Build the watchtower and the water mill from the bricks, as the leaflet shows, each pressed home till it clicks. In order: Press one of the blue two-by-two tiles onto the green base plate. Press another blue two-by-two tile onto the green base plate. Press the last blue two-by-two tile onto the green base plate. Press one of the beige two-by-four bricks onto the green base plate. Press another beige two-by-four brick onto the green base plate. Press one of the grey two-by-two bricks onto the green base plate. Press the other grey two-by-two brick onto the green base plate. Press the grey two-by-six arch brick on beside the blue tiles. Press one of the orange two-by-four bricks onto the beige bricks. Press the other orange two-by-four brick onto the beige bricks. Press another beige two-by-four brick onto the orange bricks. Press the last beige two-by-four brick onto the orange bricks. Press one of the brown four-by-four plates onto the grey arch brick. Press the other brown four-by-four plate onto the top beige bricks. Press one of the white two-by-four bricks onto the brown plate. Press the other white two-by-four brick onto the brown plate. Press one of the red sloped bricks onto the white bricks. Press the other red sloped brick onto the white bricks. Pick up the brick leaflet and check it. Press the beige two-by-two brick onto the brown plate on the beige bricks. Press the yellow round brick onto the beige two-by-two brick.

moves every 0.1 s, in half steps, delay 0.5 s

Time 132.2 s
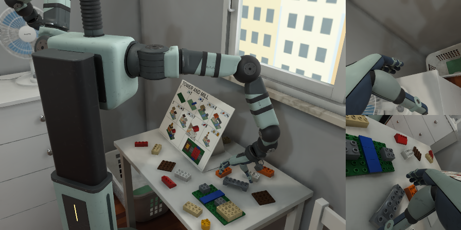C526 R557685497499600500411499546081t513480598i518597599m503598600r490600597e557576496 L359581610500600499458499409081t513510603i518411604m503410605r489410602e394501568

R504534505500502500500
R501532502
R497518499
hold
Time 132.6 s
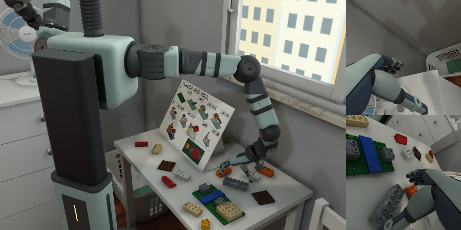C526 R557686498500600500411500547081t513480599i518598599m503599600r490600597e557577496 L359581610500600499458499409081t513510603i518411604m503410605r489410602e394501568

R498498501
hold
hold
hold
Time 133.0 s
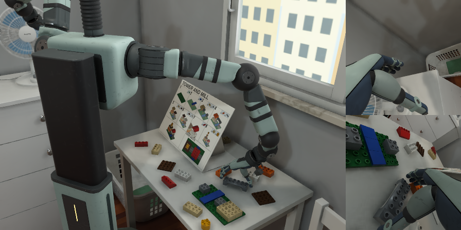C526 R558693499499600500412500548081t513480599i518598599m503599600r490600597e556583494 L359581610500600499458499409081t513510603i518411604m503410605r489410602e394501568

Rt500504501i500496502m500496502r500496503
Rt500507504i500493505m500493505r500492505
Rt500510505i500490506m500490505r500489505
Rt500509504i500489505m500489503r500489503
Rt500503501i500497501m500494501r500495501
Rt500510503i500495502m500499500
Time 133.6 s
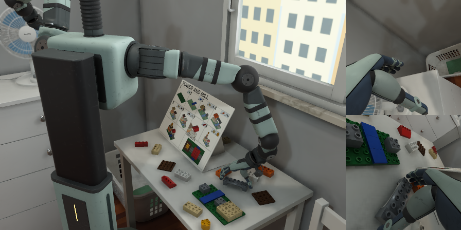C526 R558693499500600500412500548081t513481599i518598599m503598600r490599597e556583494 L359581610500600499458499409081t513510603i518411604m503410605r489410602e394501568

Rt500521505i500492502m500499500r500498501
Rt500529506i500487504m500496501r500497501
Rt500528505i499485504m500493501r500496501
Rm500492501
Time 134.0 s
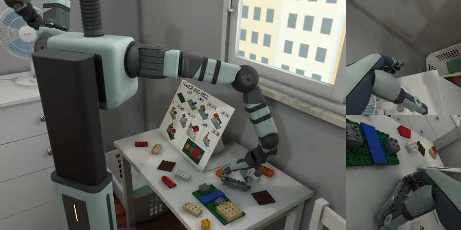C526 R558693499500600500412500548081t513484601i518591604m504590604r490588602e556583494 L359581610500600499458499409081t513510603i518411604m503410605r489410602e394501568

Ri499484504m500491501
Rr501499500
Rt500526504
R490492495502504499500
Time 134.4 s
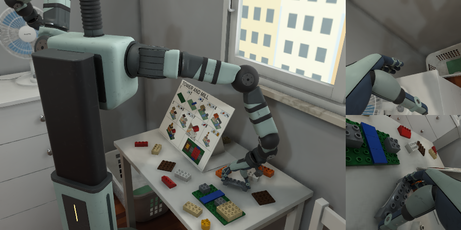C526 R558693499500600500412500548081t513488603i518592603m504592604r489587602e556583494 L359581610500600499458499409081t513510603i518411604m503410605r489410602e394501568

R482480489502508499500
R471474480500520500500e504460480
R460474473500536500500
R454476466501548502500
R451478465501554502500
R441478458500546500500m499491501r502498500
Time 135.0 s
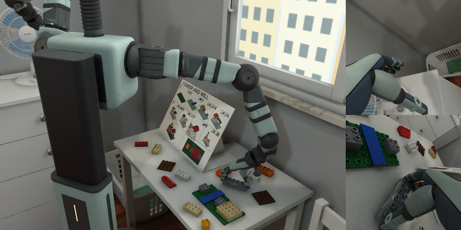C526 R557691498500600500414500550081t513488603i518592603m504592604r489586602e556581494 L359581610500600499458499409081t513510603i518411604m503410605r489410602e394501568

R430474449500530500500
R432478450500516500500
R448490462
R467498475
